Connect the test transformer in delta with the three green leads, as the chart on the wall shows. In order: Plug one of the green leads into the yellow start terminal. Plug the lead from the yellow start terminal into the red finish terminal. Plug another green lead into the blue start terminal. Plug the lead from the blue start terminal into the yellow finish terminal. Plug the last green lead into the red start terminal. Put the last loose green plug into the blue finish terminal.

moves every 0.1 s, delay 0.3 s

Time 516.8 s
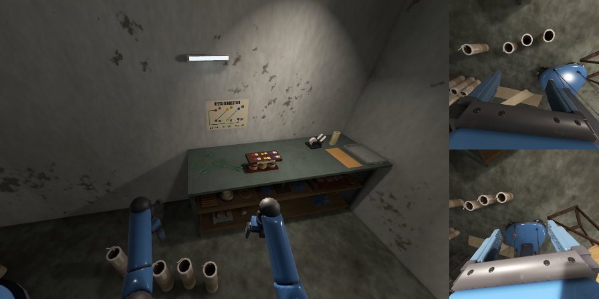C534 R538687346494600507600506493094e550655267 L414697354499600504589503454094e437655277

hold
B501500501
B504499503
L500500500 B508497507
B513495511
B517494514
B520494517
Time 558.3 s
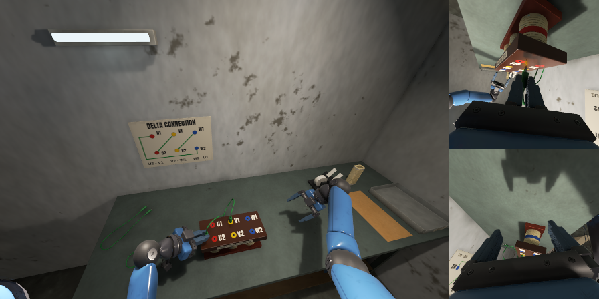C534 R586675372443581509534534412094e584632295 L481665335570548553443495582013e449659228

hold
hold
hold
L505501503
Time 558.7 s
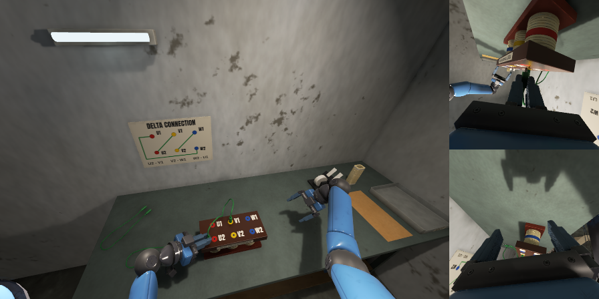C534 R586675372443581509534534412094e584632295 L483667335574542553442500581013e450659226

L510503506
L511503507
L510501507
L507501504
L504502502499500501500
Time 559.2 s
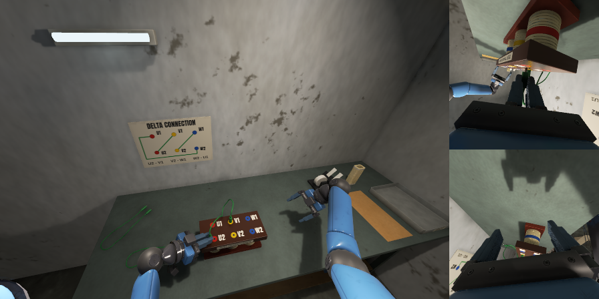C534 R586675372443581509534534412094e584632295 L486668336574542553442500581013e448659227

L501505501
L500508500499500502500
L500509499498500502500
L500512500498500503500
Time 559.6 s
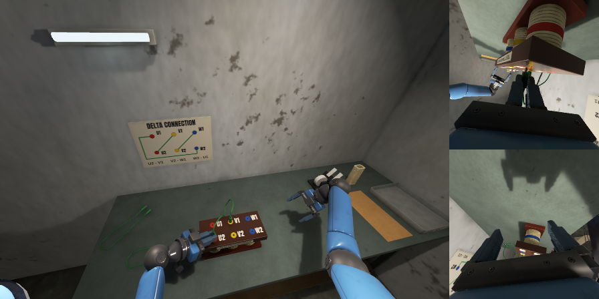C534 R586675372443581509534534412094e584632295 L489669338573543553442500581013e447660229

L500513500498500503500
L500514500
L500511500
hold
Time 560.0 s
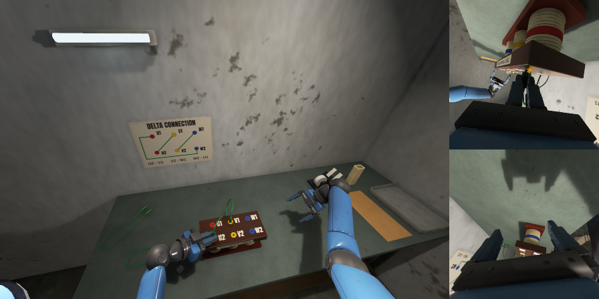C534 R586675372443581509534534412094e584632295 L489671339572545553442499581013e447660230

hold
hold
L500507500
L500503500
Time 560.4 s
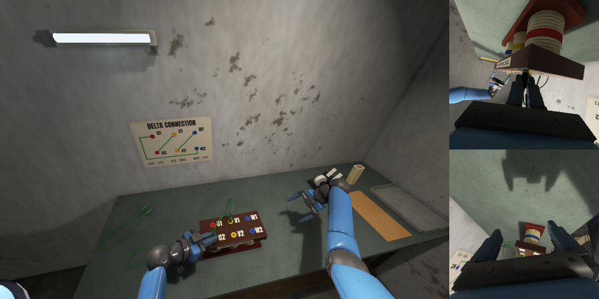C534 R586675372443581510534534412094e584632296 L489671339573544553442499581013e447660230

L500500499
L500498499498500502500
hold
hold
L500498499500500500523
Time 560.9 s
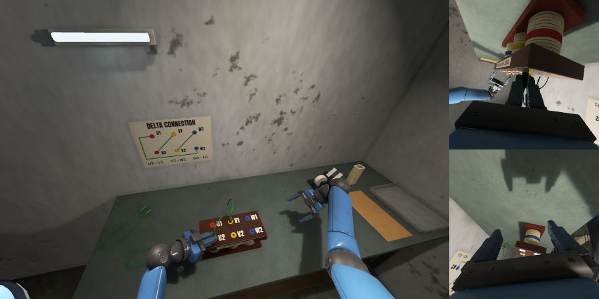C534 R585675372443581509534534412094e584632295 L489671338572546552441500581013e447660229

hold
hold
hold
hold
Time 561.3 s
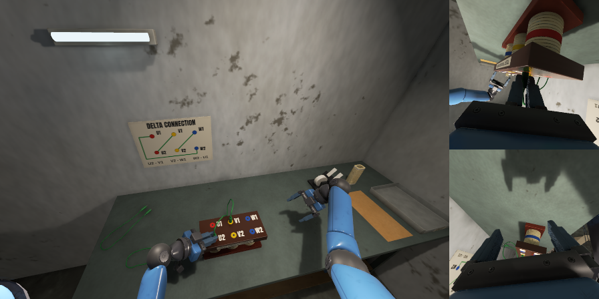C534 R586675372443581509534534412094e584632295 L489671338571547552441500581013e447660229

hold
L499500499
L494497496497499498500
L487493491493497496500
